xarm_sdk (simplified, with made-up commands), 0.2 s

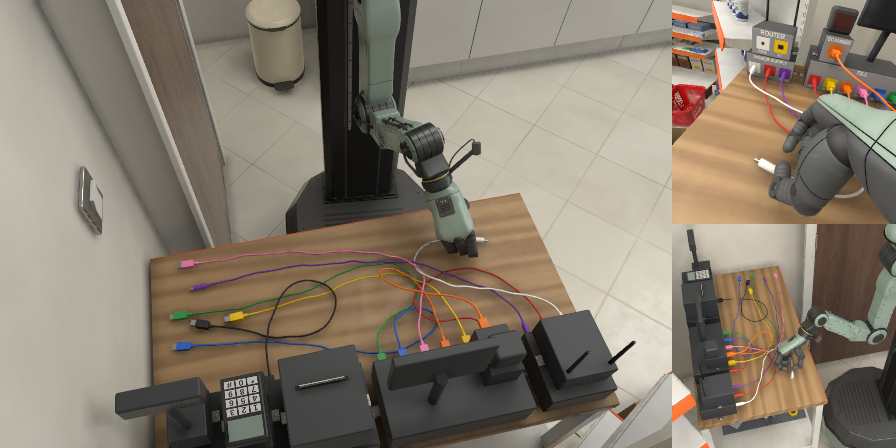R 515 171 19, 2 43 -90, 100 -4 0, 6, tips 22 38 129, 24 75 131, 8 52 89, -13 49 80. Base. Camera 1149 -178 1108, -55 4 -84, 9 100 -2
arm.set_servo_cartesian([515.0, 171.2, 19.2, 180.0, -25.2, 87.8])
arm.set_gripper_position(43)
arm.move_thumb(22.0, 38.4, 128.6)
arm.move_index(23.7, 74.5, 130.6)
arm.move_middle(7.7, 52.1, 89.1)
arm.move_ring(-13.5, 48.7, 79.6)
base.move(0.0, 0.0, 0.0)

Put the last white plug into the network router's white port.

arm.set_servo_cartesian([508.4, 179.8, 7.8, 179.9, -27.3, 81.8])
arm.move_thumb(22.3, 39.0, 128.2)
arm.move_index(23.5, 74.1, 130.5)
arm.move_middle(7.7, 52.5, 89.2)
arm.move_ring(-13.5, 48.7, 79.7)
base.move(0.1, 0.0, 0.0)
